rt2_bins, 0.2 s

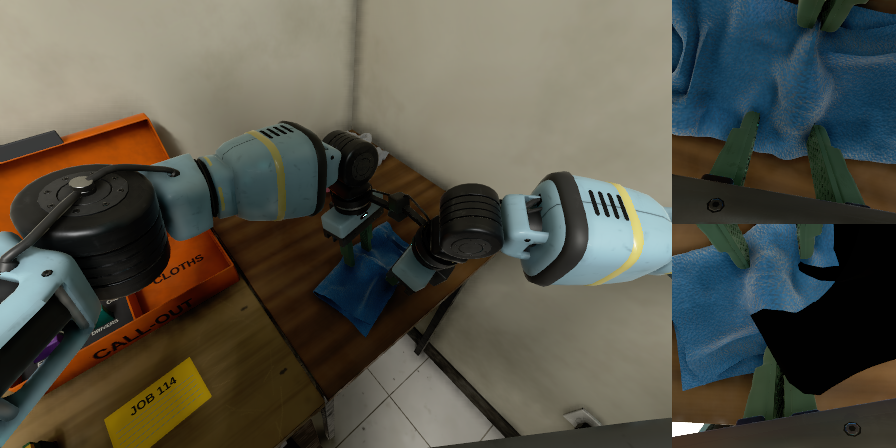R 467 -142 839, 24 24 -94, 71 -70 0, 3. L 535 -85 826, -13 -11 -99, -66 76 0, 40. Base. Head -6 49. Camera 192 -8 1306, 66 -7 -75, -10 -100 0

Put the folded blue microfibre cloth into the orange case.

0 128 128 128 128 128 128 247 128 128 127 128 128 128 162 128 128 128 128 128
